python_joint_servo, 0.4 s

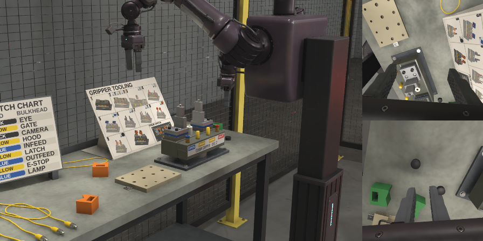R joints 110 58 -123 108 -72 5 113, 452 -296 161, 1 0 -100, -41 91 0, 20. L joints 133 20 -134 77 -77 47 21, 558 190 365, -5 -2 -100, 91 -41 -4, 76. Torso joints 843. Base. Camera -726 1569 657, 59 -77 -25, -79 -61 1
right.servo_j([1.927, 1.020, -2.146, 1.884, -1.251, 0.086, 1.974])
right.gripper.move(0.020)
left.servo_j([2.321, 0.353, -2.332, 1.344, -1.343, 0.823, 0.370])
left.gripper.move(0.076)
torso.move(0.843)
base.move(0.000, 0.000, 0.000)

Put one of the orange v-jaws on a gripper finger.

right.servo_j([1.927, 1.024, -2.146, 1.889, -1.250, 0.083, 1.976])
left.servo_j([2.276, 0.495, -2.398, 1.270, -1.379, 0.733, 0.495])
